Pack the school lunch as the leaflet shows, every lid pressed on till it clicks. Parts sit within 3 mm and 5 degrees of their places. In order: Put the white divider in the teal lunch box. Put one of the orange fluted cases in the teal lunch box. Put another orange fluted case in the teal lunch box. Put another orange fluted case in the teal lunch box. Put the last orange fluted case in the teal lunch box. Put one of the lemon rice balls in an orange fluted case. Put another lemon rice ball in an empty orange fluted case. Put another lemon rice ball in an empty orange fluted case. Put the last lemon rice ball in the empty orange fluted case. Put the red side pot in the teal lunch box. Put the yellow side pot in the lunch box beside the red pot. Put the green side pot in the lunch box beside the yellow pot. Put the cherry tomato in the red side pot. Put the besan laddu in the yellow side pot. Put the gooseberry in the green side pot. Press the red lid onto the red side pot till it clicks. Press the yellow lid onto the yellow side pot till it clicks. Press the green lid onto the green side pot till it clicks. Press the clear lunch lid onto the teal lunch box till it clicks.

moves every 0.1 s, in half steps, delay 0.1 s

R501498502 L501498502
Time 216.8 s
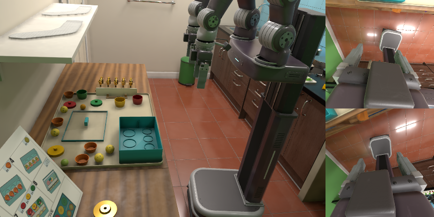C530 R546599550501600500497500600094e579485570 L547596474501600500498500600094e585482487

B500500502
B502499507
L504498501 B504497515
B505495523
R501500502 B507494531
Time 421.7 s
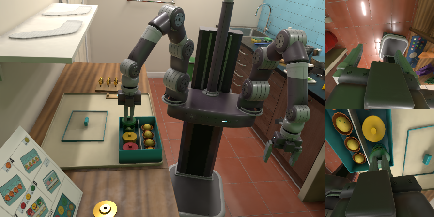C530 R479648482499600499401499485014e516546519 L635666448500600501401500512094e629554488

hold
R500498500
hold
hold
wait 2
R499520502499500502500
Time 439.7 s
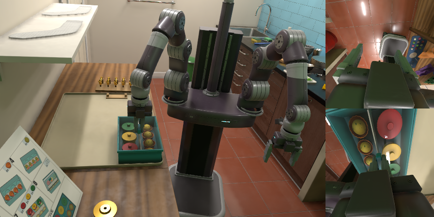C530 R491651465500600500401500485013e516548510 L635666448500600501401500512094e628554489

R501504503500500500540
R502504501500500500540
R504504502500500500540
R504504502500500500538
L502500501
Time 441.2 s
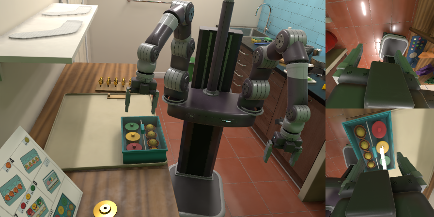C530 R491627466491598484402488485094e527541529 L635666448500600501401500512094e629554488

R501476503493500505500
R500488500
hold
hold
Re500492500
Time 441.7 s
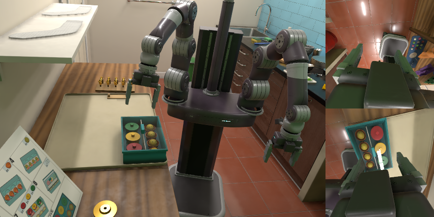C530 R491621466487597478402483486094e530541534 L635666448500600501401500512094e629554488

hold
hold
hold
hold
hold
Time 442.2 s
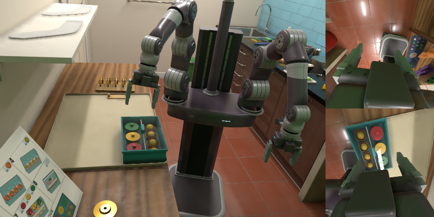C530 R491621466487597478402483486094e530541534 L635666448500600501401500512094e629554488

hold
hold
hold
hold
hold
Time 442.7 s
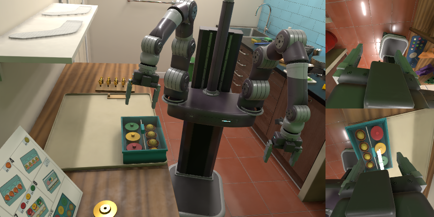C530 R491621466487597478402483486094e530541534 L635666448500600501401500512094e629554488

done
